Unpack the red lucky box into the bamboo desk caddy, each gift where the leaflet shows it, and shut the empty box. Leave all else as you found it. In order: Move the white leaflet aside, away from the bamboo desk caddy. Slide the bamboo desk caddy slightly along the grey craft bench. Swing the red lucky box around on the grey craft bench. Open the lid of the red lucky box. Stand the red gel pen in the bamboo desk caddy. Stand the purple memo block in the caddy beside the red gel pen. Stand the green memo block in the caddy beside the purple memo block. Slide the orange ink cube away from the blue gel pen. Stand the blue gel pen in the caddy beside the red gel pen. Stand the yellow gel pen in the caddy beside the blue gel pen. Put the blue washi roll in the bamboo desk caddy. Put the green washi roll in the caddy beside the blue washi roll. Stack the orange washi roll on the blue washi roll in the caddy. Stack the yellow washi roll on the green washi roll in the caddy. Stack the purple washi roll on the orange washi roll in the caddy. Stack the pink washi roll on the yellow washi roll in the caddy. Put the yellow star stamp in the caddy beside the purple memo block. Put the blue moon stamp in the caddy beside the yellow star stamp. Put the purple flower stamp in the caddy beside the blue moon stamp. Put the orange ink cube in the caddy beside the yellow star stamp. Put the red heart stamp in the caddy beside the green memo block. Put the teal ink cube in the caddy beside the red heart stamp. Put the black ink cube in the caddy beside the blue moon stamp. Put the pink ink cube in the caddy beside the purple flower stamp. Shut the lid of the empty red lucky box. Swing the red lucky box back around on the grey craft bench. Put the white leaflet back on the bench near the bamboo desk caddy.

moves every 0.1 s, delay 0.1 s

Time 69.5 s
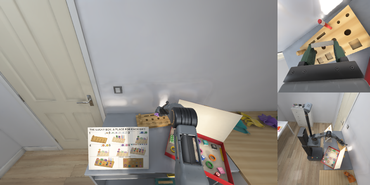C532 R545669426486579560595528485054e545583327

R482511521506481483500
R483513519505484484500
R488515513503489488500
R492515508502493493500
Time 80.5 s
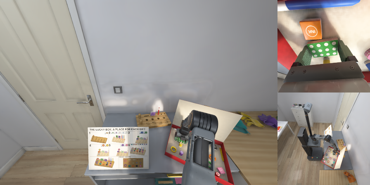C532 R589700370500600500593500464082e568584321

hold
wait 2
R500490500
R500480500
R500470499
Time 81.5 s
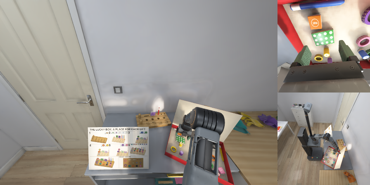C532 R589685369497600499591502458082e566574316

R501495497494522511495
R500496498494523512500
R500496499494524513500
R500497499494524514500
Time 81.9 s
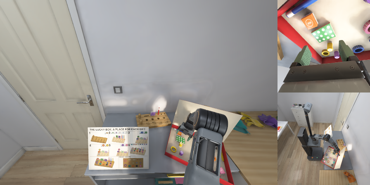C532 R589683368480598494572511431082e569576315

R502497498494524514500
R502497498494523515495
R503497498495523516495
R503497499495523516495
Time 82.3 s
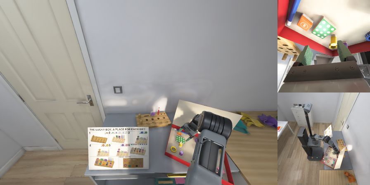C532 R590681368455589498535516408072e577582314

R503497499495522516495
R503498499495521517495
R503500499496521518496
R502501499496521519500
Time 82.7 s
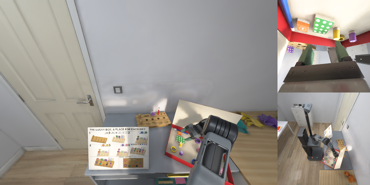C532 R591680367435575510500513401063e584587313

R502501500496520520500
R502501501497518519500
R503502502497516517500
R503505501498512513500
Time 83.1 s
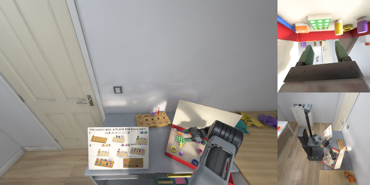C532 R592680368422558524474505404063e589591311

R502507501499508509500
hold
hold
hold
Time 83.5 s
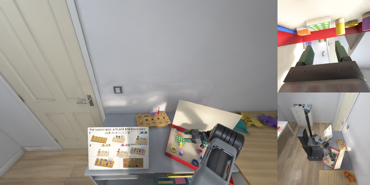C532 R593682368419550531464500407063e592596310

R500510500
R501519501
R500525501
R500525500
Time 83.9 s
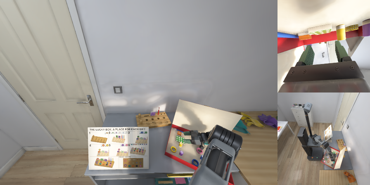C532 R593689368419550531464500407063e593602311

R500520500
R500514500
R500507500
hold
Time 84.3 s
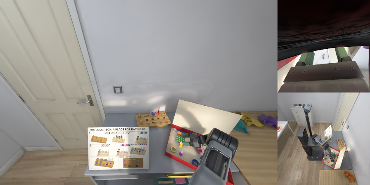C532 R593696368419550531464500407063e594607312

hold
R500500500500500500495
hold
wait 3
R500499500500500500495
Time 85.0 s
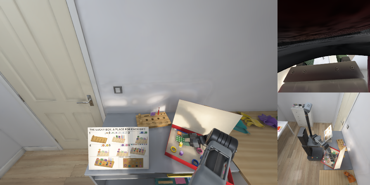C532 R593696368419550531464500407058e594607312

hold
R500500500500500500495
hold
R500500500500500500495
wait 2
R500490500
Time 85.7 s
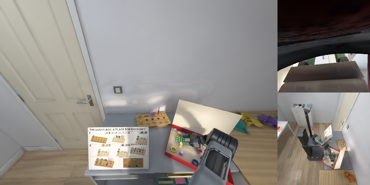C532 R593696368419550531464500407054e594607312

R500478500
R500467500
R498462501501499499500
R492464506503495496500
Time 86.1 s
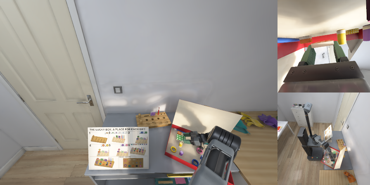C532 R593687368419550531464500407054e593600311

R484470512504491492500
R476477519507487487500
R470481524510483484500
R467485525511481483500
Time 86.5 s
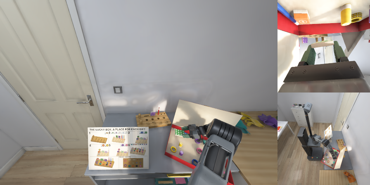C532 R585673374423560524480513403054e582586314

R467488525511482482500
R467490524512482483500
R466491525512481483500
R466492526512481483500
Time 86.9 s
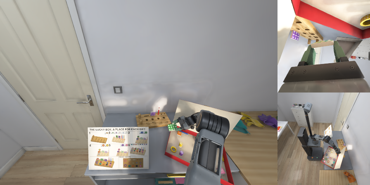C532 R572669384434573516508529405054e572581317

R466492526513482484500
R466493525513482485500
R466495526514482484500
R466496527514481484500
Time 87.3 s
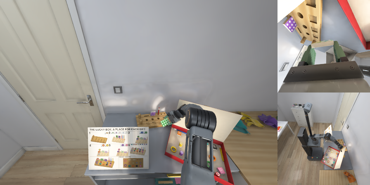C532 R556665396451586515546540421054e557577320

R467496527514481484500
R468498527514482485500
R468499527514482485500
R469500527514482485500
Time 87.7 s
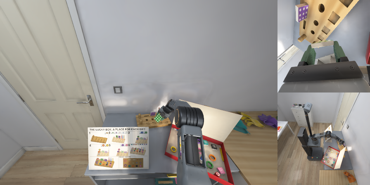C532 R543664406465591521572541443054e549577323

R471501527514481485500
R473504526513481485500
R475506526513481484500
R477508525513481484500
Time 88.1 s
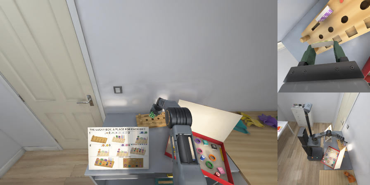C532 R530665418478592532592530474054e540581326

R479510524513481485500
R481514522512483486500
R484518519510485487500
R489520513507489491500
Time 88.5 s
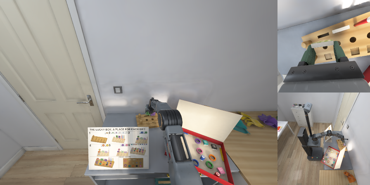C532 R521670428489589544599510505054e533589330

R495519507504494495500
R499512503
hold
R500500499500500500500
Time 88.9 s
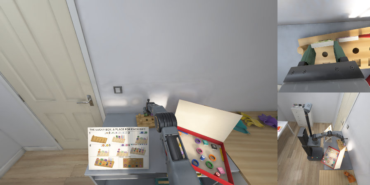C532 R518677432492587549599500516054e531596332

R501500499
hold
R501503500
R501506500
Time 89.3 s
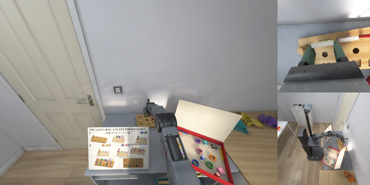C532 R518677432492587549599500517054e531596332

R500507500
R500505500
R500504499501500500500
R500503500
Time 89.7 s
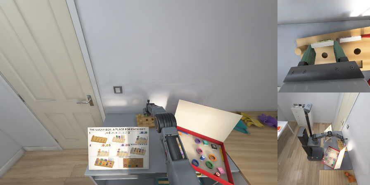C532 R518680432492587549599500516054e531597332

R500502500
hold
hold
hold
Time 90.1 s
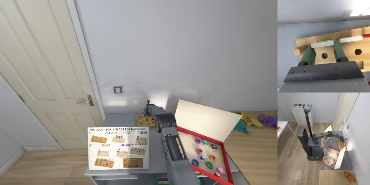C532 R518681432492586550599500516054e531597333

R500504500
R500509500
R500511500
R500510500500500500510
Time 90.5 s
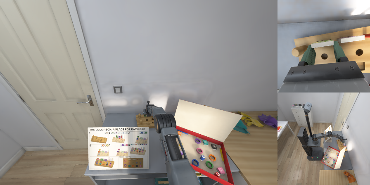C532 R518684432492586550599500516054e531599333

R500506500500500500507
hold
hold
hold
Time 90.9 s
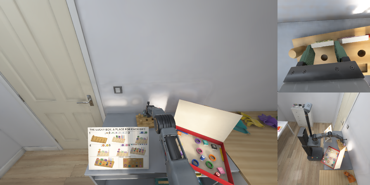C532 R518685432492586550599500516064e531600333

hold
hold
hold
R500491500
R501481499
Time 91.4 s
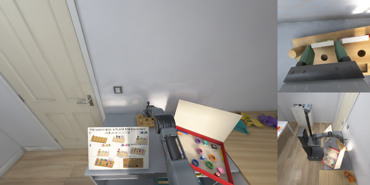C532 R518685432492586550599500516061e531600333

R506475497499501500500
R514476493498503500500
R527480486498507500500
R538486477497510501495
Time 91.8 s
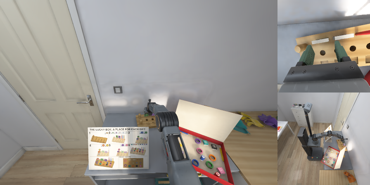C532 R522675430493587549599500513061e532593331

R545491471496511501500
R548496468496512501500
R549500465496513500495
R548503463496513500500
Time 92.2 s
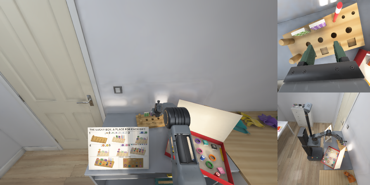C532 R544672415501590544600502494052e541578324

R548504464496512501495
R549506465495512501500
R550508467495512501496
R551509469495513500500
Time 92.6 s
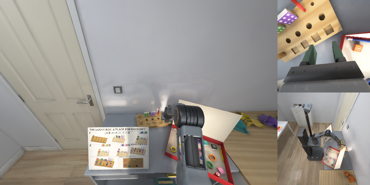C532 R562674402507592539598502478044e548573320

R552509471494513501500
R552509474493513501500
R546514477493512501500
R537517482494510502500
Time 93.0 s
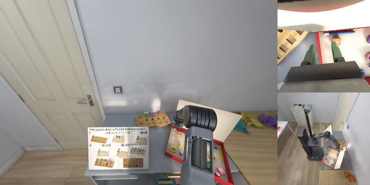C532 R584678390512595529591501460043e557572317

R524519489495506501500
R512518495497503500500
R503512498
hold
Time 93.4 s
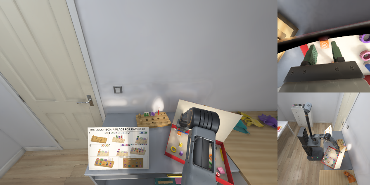C532 R593686386512597522588500452043e564578318

hold
hold
R499509500
R499518500
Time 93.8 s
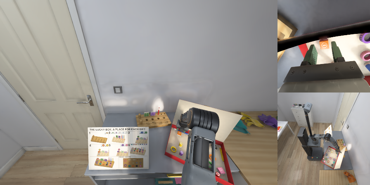C532 R593686386512597522588500452043e564578319

R499524500
R500524500
R500520500
R500514500
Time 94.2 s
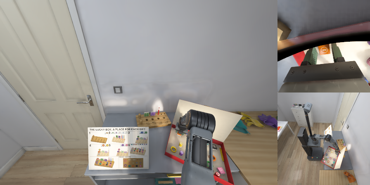C532 R593697386512597522588500452043e565585322

R500507500
hold
hold
R500500500500500500495
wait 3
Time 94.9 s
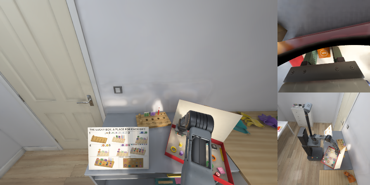C532 R593699386512597522588500452043e566586323

hold
R500499500500500500495
hold
R500500500500500500495
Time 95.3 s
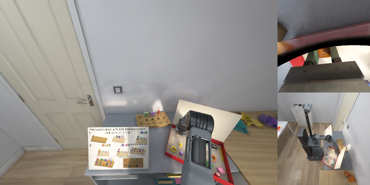C532 R593698386512597522588500452033e566586323

hold
R500500500500500500495
hold
R500500500500500500504
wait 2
R499498499500499500500
R498496498500496500500
R496496497500492500500
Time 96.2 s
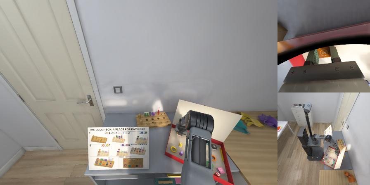C532 R592698385512597523589500454032e566585322

R494499495500489500500
R494500495500487500500
R494500495500487500500
R494500495500487500500
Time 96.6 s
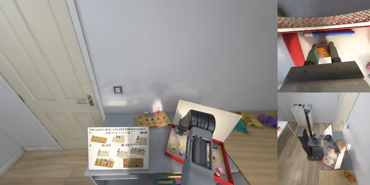C532 R590697384508597524595500469032e566583321

R493500494500486500500
R493500494500486500500
R493500494500487500500
R493500495500487500500
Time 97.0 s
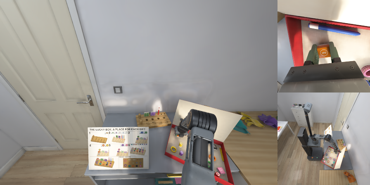C532 R587697381504597526599500487032e566582321

R494500495500487500500
R494500494500486500500
R493500494500486500500
R493500494500487500500
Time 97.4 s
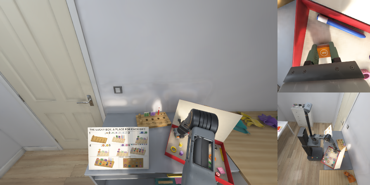C532 R584697379499597526600500507032e566580320

R493500494499487500500
R493500494499486500500
R493500495500486500500
R493500494500487500500
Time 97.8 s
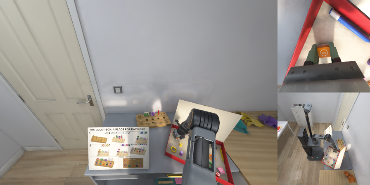C532 R581697376493597524596500529032e566579319

R493500494500487500500
R493500494500487500500
R494500494500487500500
R494500494500487501500
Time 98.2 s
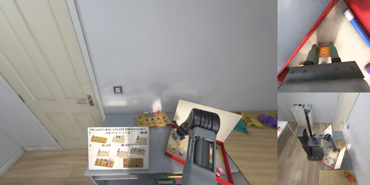C532 R578697374489597523589499545032e566579319

R493500494500486500500
R493500494500486500500
R493500494500487500500
R494500494500487500500
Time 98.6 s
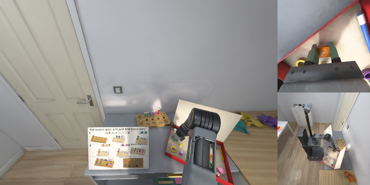C532 R576697371484597520578500563032e565578318

R494500494499487500500
R493500494499486500500
R493500494500486500500
R494500494500487500500
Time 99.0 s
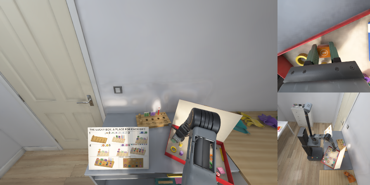C532 R573697369480597516564500577032e565578318

R494500494500488500500
R496502496500491500500
R498504498500495500510
R499504499500498500508
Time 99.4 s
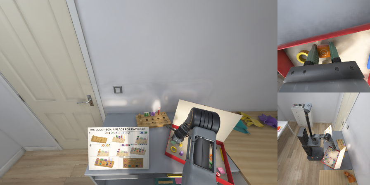C532 R570698366478597513550500587032e564577318

hold
hold
hold
hold
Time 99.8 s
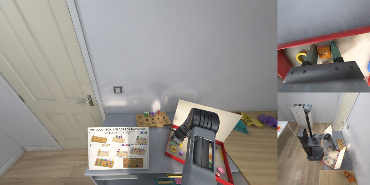C532 R570699366478597512548500588040e565578319

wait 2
R500491500
R500480500
R500469500
R501463500
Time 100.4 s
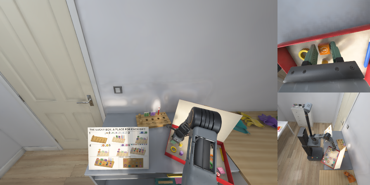C532 R570693366478597513548500588040e564575317

R506465501498499498500
R514472502496499494540
R529483505494500489540
R542492507491500484540
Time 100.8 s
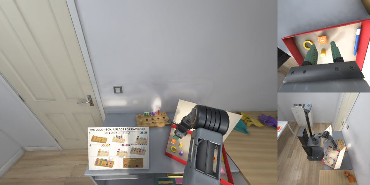C532 R575679367484598509547500588040e561567311

R553499509489500480540
R557502510488500478540
R552507508489501479540
R542511506490501482532
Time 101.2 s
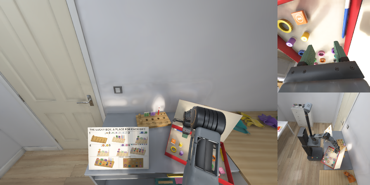C532 R597679371512599493548500588061e564572314

R527516504493500488500
R513517503497500493500
R504512501
hold
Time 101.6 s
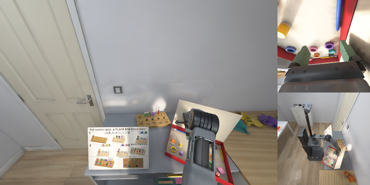C532 R607685372527595485548500588088e567582320

hold
hold
R500508500
R500517500
R500522500
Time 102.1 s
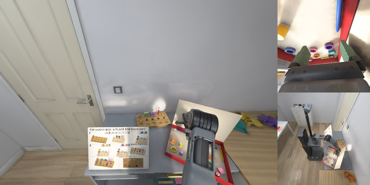C532 R607688372527595485548500588088e568585322

R499522500500500501500
R499517500
R500511500
R499505497
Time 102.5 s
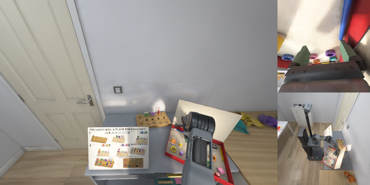C532 R607695372526595485548500588088e569589323

R497501494
R497498494
R499496498
R502497503
